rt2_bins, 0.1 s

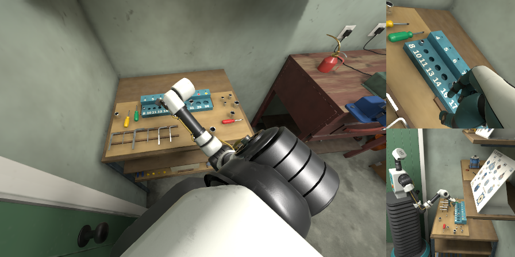R 489 -317 104, 1 0 -100, 99 -17 1, 14, tips 15 26 124, 15 68 126, 6 43 74, -10 40 66, -21 39 60. Base. Head -43 55. Camera 44 -53 658, 42 -38 -82, -68 -74 0

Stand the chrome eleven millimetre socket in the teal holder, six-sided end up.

0 113 119 127 128 128 113 219 128 128 128 128 128 128 128 128 128 128 128 128 128 128 128 128 128 128 128 128
